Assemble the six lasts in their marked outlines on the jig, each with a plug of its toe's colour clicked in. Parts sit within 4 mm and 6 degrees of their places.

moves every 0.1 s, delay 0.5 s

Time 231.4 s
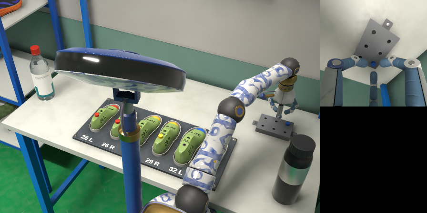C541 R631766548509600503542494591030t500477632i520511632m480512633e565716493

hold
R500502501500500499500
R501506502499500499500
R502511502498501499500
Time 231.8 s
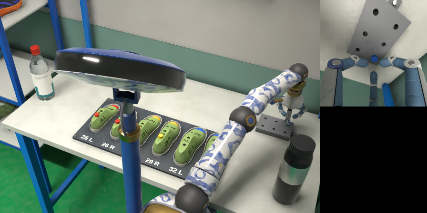C541 R639771548509600504542493591030t500477632i520511632m480512633e573724493

R504515502498501499500
R502515502
R501514501499500500500
R500510500
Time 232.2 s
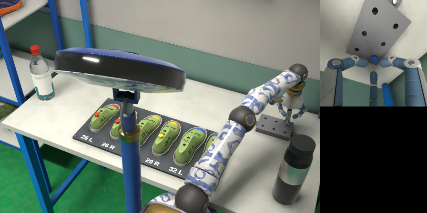C541 R639772548510599504542492591030t500477632i520511632m480512633e573723493

R500507500
hold
R500501500
Rt500501500
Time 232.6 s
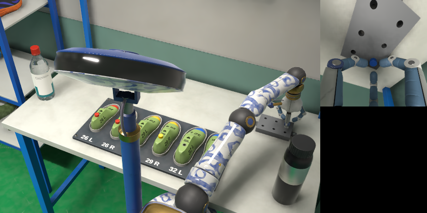C541 R640778549511599501542494590030t500477632i520511632m480512633e573727494

Rt500506500i496498500m504497500
hold
Rm504498500
Rt500503500i496498500m504498500
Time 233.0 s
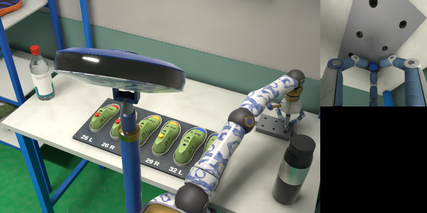C541 R640780549511599501542495590030t500477632i520511632m480512633e573727495

Rt500503500i496498500m504498500
Rt500498500m504498500
Ri496498500m500500499
Rt500501499i499499499m502499498
Rt500505498i496498497m505497496
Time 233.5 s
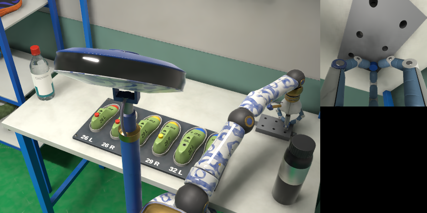C541 R640780549511599501542495590021t500483632i517510632m483509633e573727495

Rt500507497i493496495m509495495
Rt500504498i494497496m507496496
hold
hold
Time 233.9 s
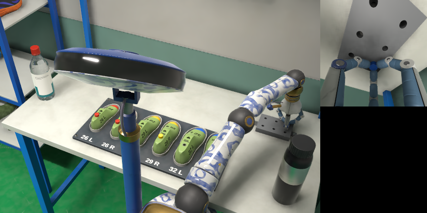C541 R640780549511599501542494590017t500482632i514508633m486508633e573727495

R500493500t500504498
R499485500501500499500
R497473498
R492462497502500499500
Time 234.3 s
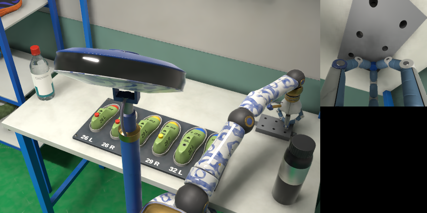C541 R640780549511599501542495590014t500484632i513507632m487507632e573727495

R482455492500500500500
R470455488498500502500e474469498
R458464484498500503500
R450476480t500505497i493497496m508496495
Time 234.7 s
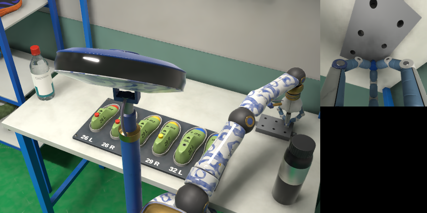C541 R640776549512599502542493590014t500484632i513507632m487507632e573726494

R443487476500500502500t500506496i492496495
R441495475499500502500m509495495
R441500476499500502500
R441501476499500502500
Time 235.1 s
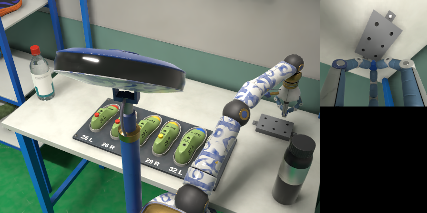C541 R631758545511599501542494590014t500484632i513507632m487507632e566716492

R441500475499500503500e462473462
R441500476e469476457
R441501477498500502500
R441501476498500502500
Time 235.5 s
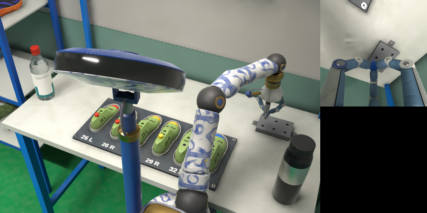C541 R608754536509600502542495590014t500485632i513507632m487508632e542695485

R442500475498500503500
R442500476
R442500476499500502500
R442500476499500502500
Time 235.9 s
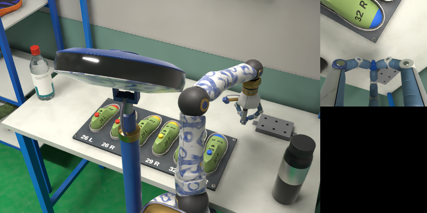C541 R586754527507600502542495590014t500485632i513507632m487508632e525683468

R442500476
R442500477499500502500
R448500479
R455500482499501502500
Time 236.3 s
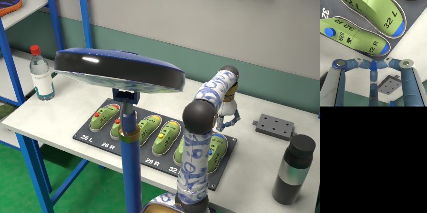C541 R559754516504600501542497591014t500485632i513507632m487508632e527675443

R467500487
R479500492500500502500
R490500496t500505497i493498496m507496495
Rt500504498i494499497m506497496
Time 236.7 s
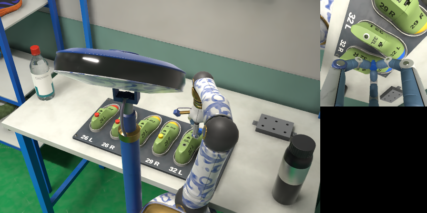C541 R535754506502600501542498591014t500485632i513507632m487508632e540676427

hold
hold
R502508500
R503516501
